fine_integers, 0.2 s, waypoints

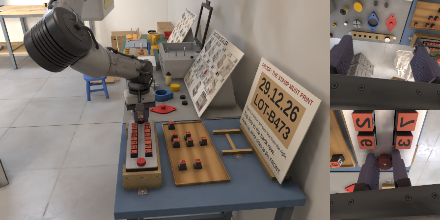R 215 -339 82, 0 0 -100, -97 -24 0, 24. L 444 -63 458, 0 0 -100, 0 -100 0, 94. Base. Camera 274 -1141 546, 3 88 -48, 100 -3 0
21471,-33904,8193,24684,-19370,-22,2358,44412,-6253,45765,31414,-3,-8,9400,0,0,0

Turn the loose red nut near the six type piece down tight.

21453,-33912,8218,24395,-19733,-23,3858,44414,-6256,45769,31414,-2,-6,9400,0,3,2
